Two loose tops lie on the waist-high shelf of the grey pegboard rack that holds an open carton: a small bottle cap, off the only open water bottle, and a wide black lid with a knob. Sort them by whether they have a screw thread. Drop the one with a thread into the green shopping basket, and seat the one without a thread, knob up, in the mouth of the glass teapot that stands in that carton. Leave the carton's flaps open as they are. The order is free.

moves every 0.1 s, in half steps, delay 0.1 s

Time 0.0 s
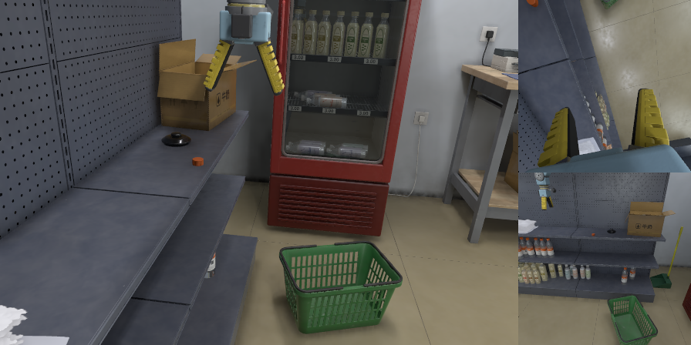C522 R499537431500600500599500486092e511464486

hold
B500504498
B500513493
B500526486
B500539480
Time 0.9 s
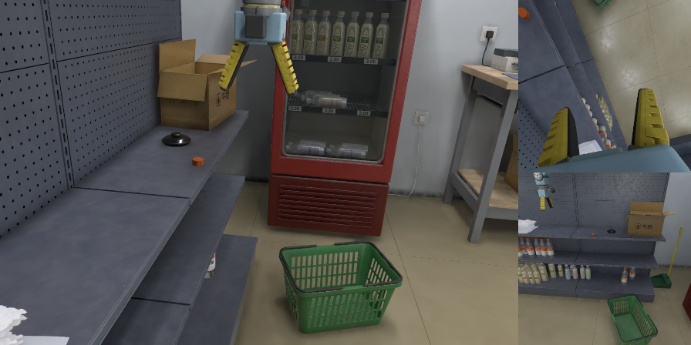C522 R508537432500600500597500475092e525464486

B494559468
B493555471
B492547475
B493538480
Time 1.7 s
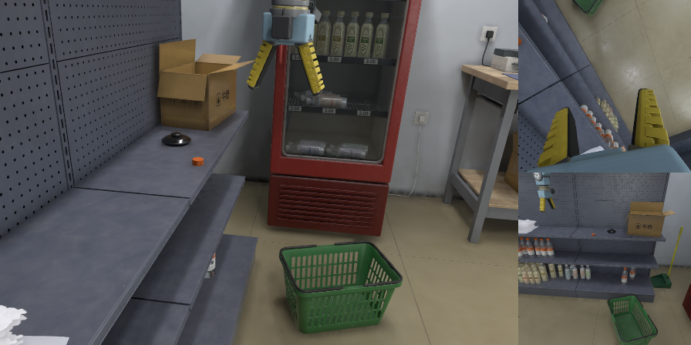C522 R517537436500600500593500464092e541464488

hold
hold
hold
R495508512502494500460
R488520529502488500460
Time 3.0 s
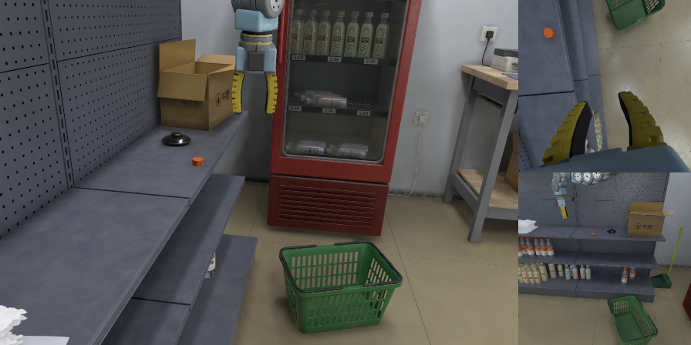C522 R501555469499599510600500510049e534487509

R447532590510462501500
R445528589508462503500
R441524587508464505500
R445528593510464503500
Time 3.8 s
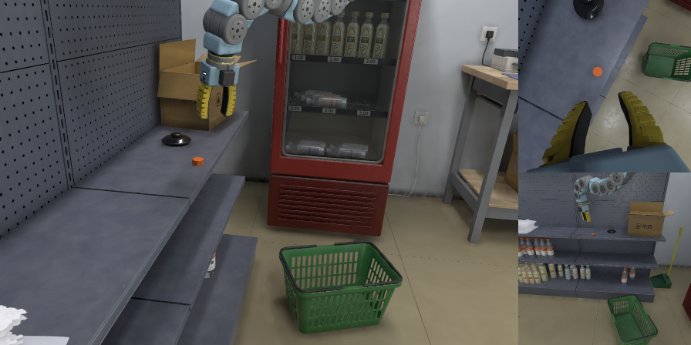C522 R476567509485597520579499562049e526501538

R441522589507464508500
R443524593507464508500
R445524593505464508500
R447526590503462510500
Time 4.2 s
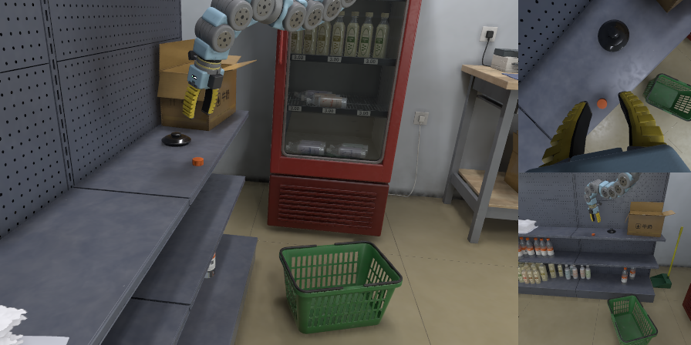C522 R463571529475595519558499581049e523505555

R449530592503462510500
R449530592503464510500
R449532588503464510500
R455536588503464508500
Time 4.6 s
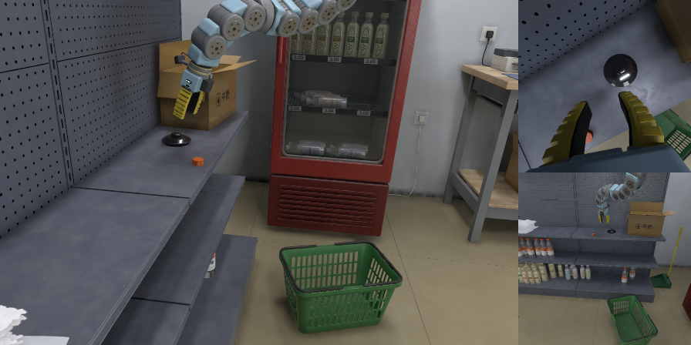C522 R451578549464592513533500594049e522508573

R464530573501470508500
R474522552498478506500
R488512525498488504500
R494502506
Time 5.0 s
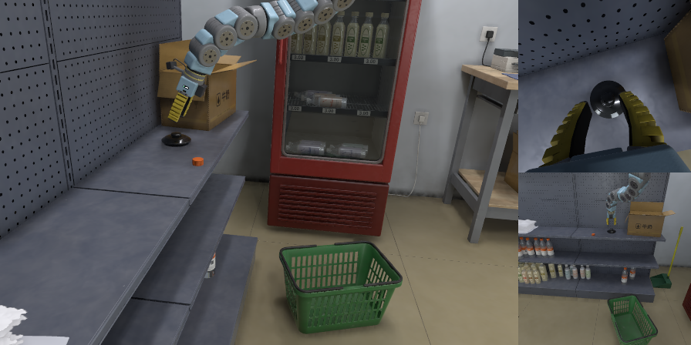C522 R444584563459591506513499599049e521510583

R500500498
hold
hold
hold
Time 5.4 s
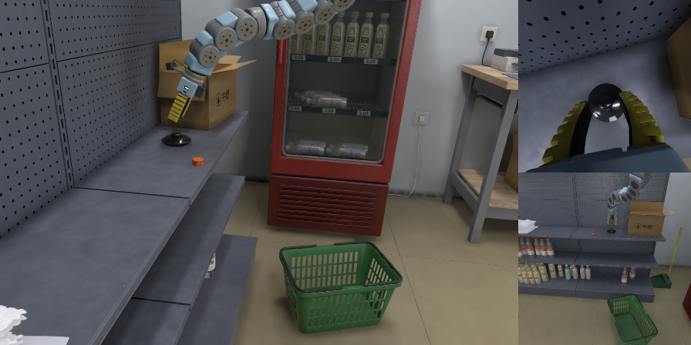C522 R444584563458590505512500599049e522510583

R496518496
R492536495
R492550495
R496558498
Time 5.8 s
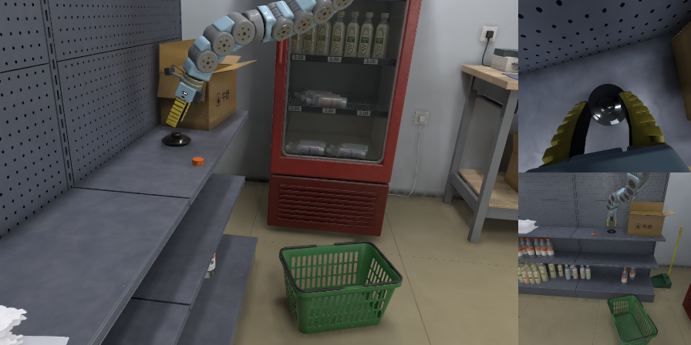C522 R442591562458591505512500599049e520511577

R500546500
R502528500
R504516502
hold
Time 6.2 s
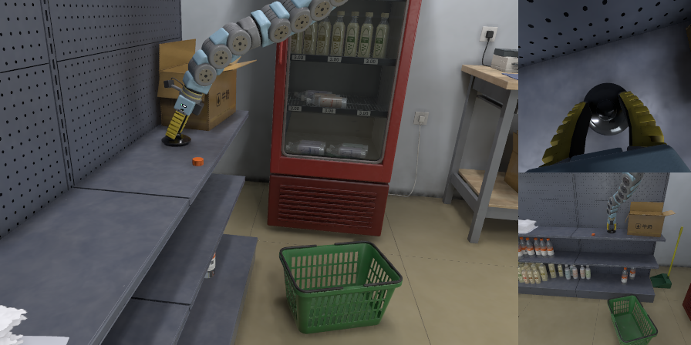C522 R442597562458590505512500599049e518512573

hold
R504504500500500500490
R504504500500500500490
R502504500500500498490
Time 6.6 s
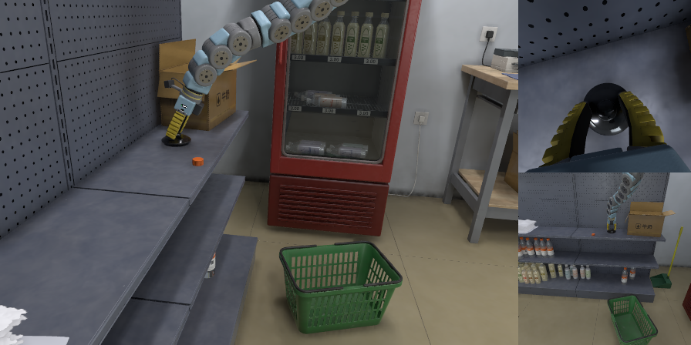C522 R442597562457590505512500599042e519512573

R502506500500500498490
R504506500500500500490
R504508502500500500492
hold
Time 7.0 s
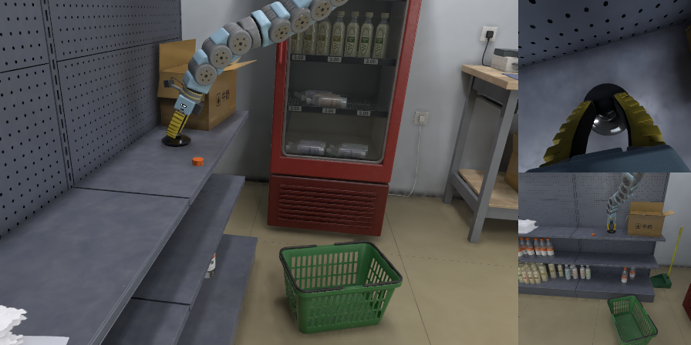C522 R442597562457590505512500599031e518512573

hold
hold
R504508502500502498495
hold
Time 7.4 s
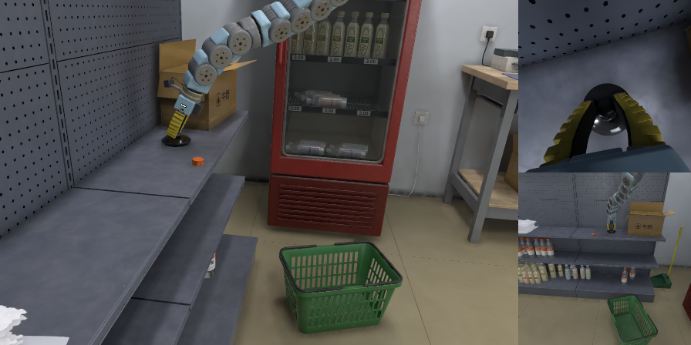C522 R442597562457590505512500599030e518512573

hold
R504492502
R506472504
R503440508
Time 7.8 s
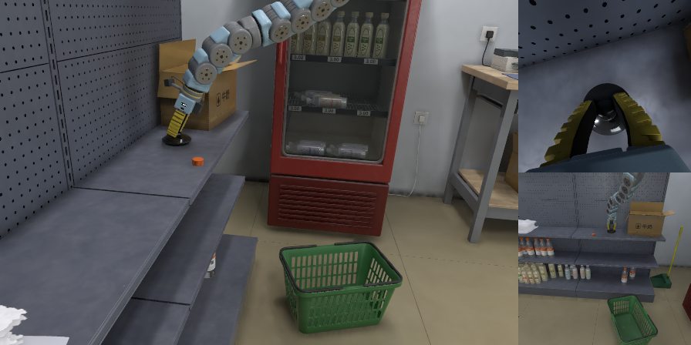C522 R442594562458591506513500599030e519512575

R499416512
R497402516498502500500e501462560
R500398522498504500500
R502396530500506500500
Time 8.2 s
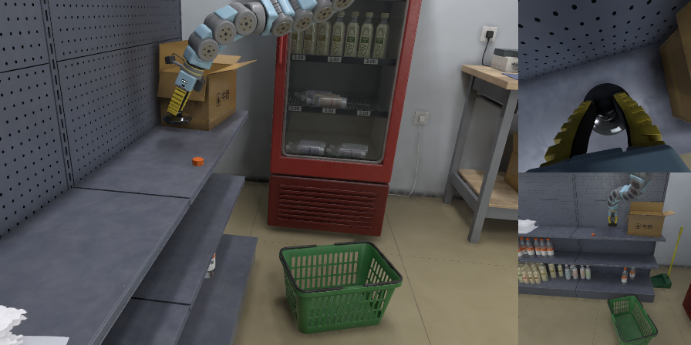C522 R443573566457590506514500599030e521505588

R507400538500508498500
R516404547500510498500
R520408553500512498500
R529418562500514498500
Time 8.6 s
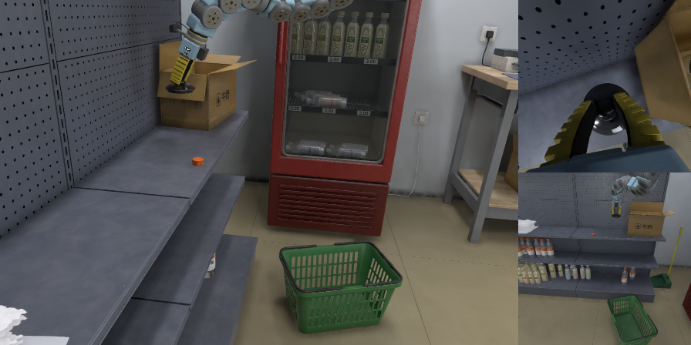C522 R446552576458590509522500598030e521495602

R535426569500516498500
R548440578500518498500
R554452580500520498500
R561468584500520498500
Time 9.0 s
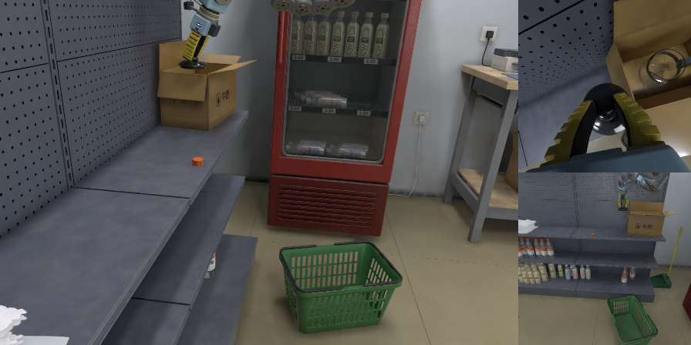C522 R456538592459590514534501594030e528488617

R565480585502518498500e555494560
R569494585502514498500e562504555
R566500579500512498500
R549502560500508498500
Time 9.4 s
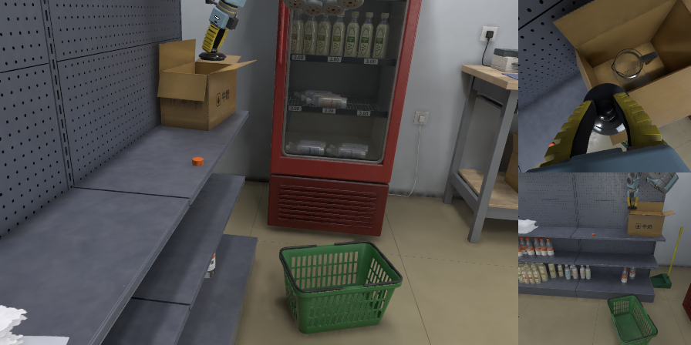C522 R471535610461590519544500590030e542488629

R529504538500504498500
R513502517
hold
R500500500
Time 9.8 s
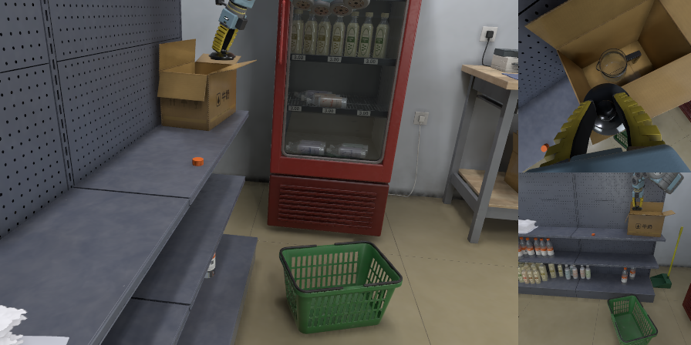C522 R475535615462590519546500589030e546488633

hold
hold
R489500511
R476500526
R457498543500498500500
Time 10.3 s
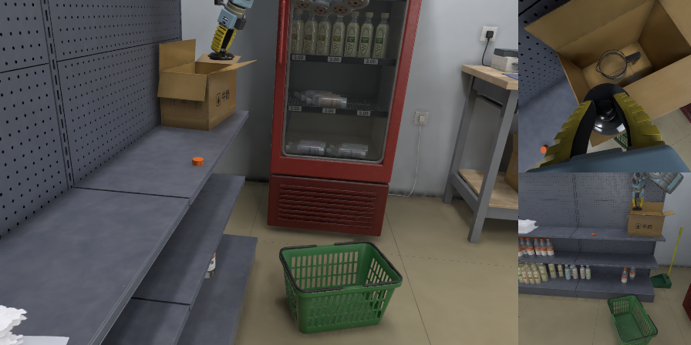C522 R472536617463591519546500589030e544487634

R442500557
R433500565500498502500e464508507
R435510565500496502500e466516503
R442528559
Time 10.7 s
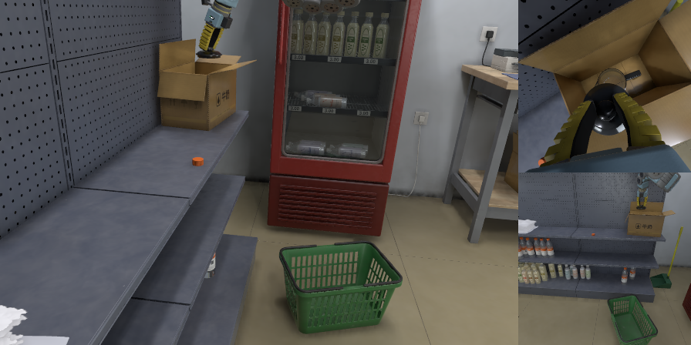C522 R458537631463591517544501590030e536487636

R452542550
R468566533502498502500
R483582517
R494582506
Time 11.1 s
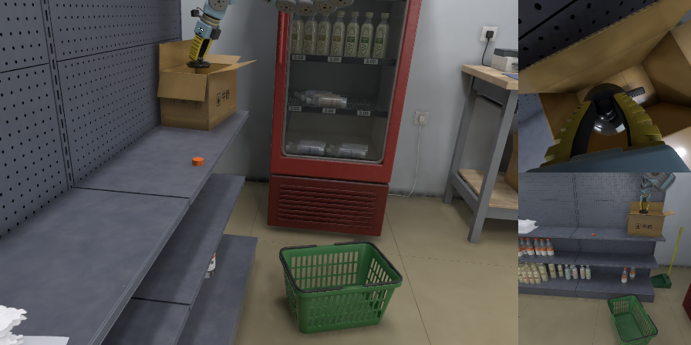C522 R450551639463591517542500591030e532493634

R500572502
R502550498502500502500
R502532500
R500522498
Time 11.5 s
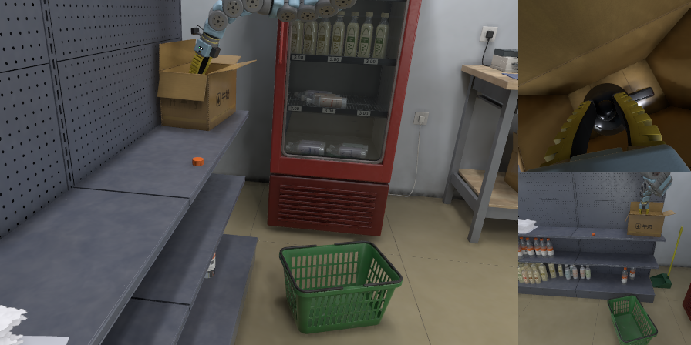C522 R450563639462591518543500590030e532499630

R500518500
hold
R502500502
hold
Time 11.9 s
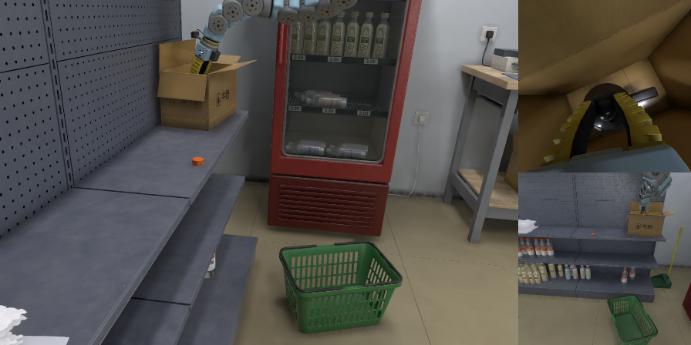C522 R450565639462591518542500591030e532500630

R500500500
hold
hold
R500500500500500500520
hold
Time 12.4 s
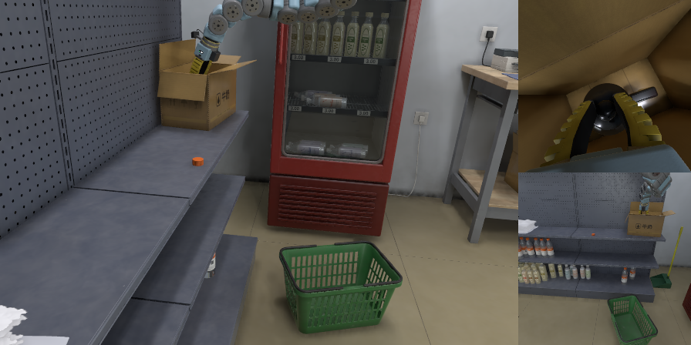C522 R450565639462591518543500591035e532500630

hold
hold
hold
hold
R500484498
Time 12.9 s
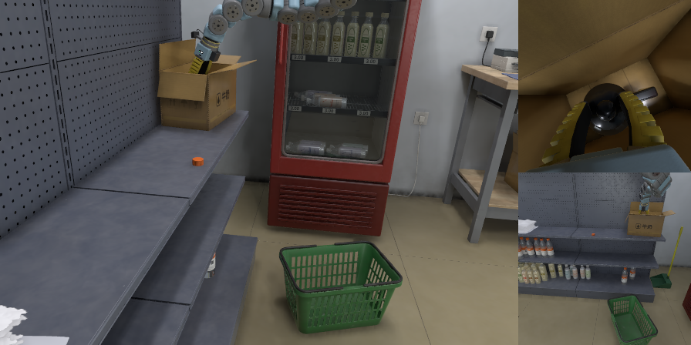C522 R450565639462591518542500591048e532500630

R502466494
R504448478
R506438453500498500500
R510444427498496500500
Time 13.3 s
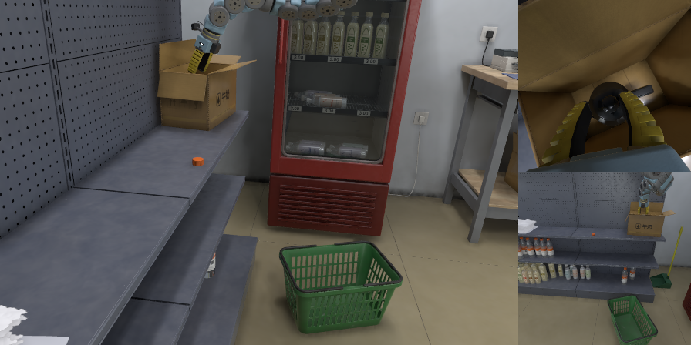C522 R451554634461590519542499591048e533495631

R511456407498494500500
R510472397500492498500
R508486391500492498500
R509498389498490498500
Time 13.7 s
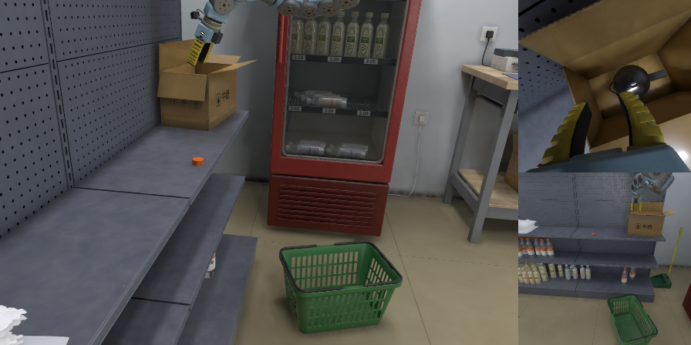C522 R454547612460590517537499593048e532494624

R507506389498488500500
R506512391500486500500
R505518389500484500500
R506524393498482500500
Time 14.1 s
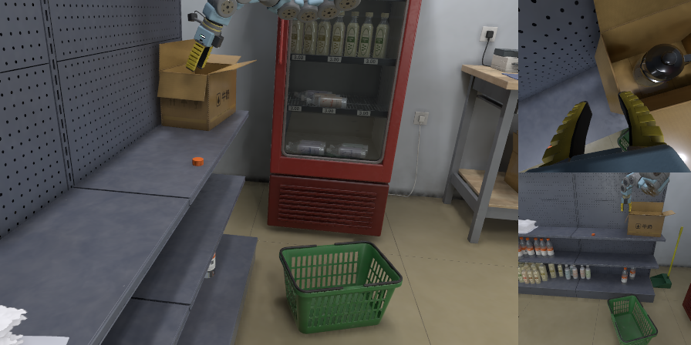C522 R456550588459590513528499596048e530497611

R508530395498480498500
R508534399500478500500
R508540399500476500500
R511548403498474500500
